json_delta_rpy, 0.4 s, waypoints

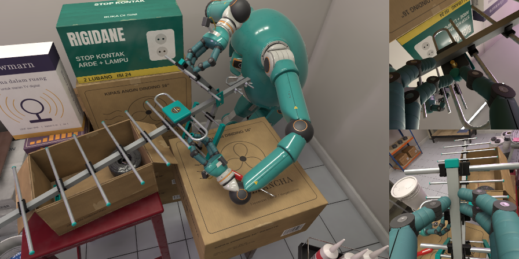R 452 394 420, 74 47 -48, 45 -88 -17, 9, tips 0 -13 144, 12 13 146, -12 13 145. L 479 501 211, 48 -76 43, 71 63 31, 19, tips 0 16 147, 12 -33 147, -12 -8 143. Camera 611 1052 865, -16 -66 -73, -97 24 0

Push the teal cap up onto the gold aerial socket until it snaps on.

{"right": {"position": {"x": 0.2, "y": -0.2, "z": -2.1}, "rotation": {"roll": 0.1, "pitch": 0.0, "yaw": 0.0}, "grip": 0.00, "thumb": {"thumb_x": 0.0, "thumb_y": 26.6, "thumb_z": -14.7}, "index": {"index_x": 0.0, "index_y": -21.5, "index_z": -9.4}, "middle": {"middle_x": 0.0, "middle_y": -21.6, "middle_z": -9.9}}, "left": {"position": {"x": 2.2, "y": -8.4, "z": 2.0}, "rotation": {"roll": -1.2, "pitch": -0.7, "yaw": 0.0}, "grip": 0.04, "thumb": {"thumb_x": 0.0, "thumb_y": -14.9, "thumb_z": -5.6}, "index": {"index_x": 0.0, "index_y": 0.2, "index_z": 0.0}, "middle": {"middle_x": 0.0, "middle_y": 17.6, "middle_z": -9.1}}}
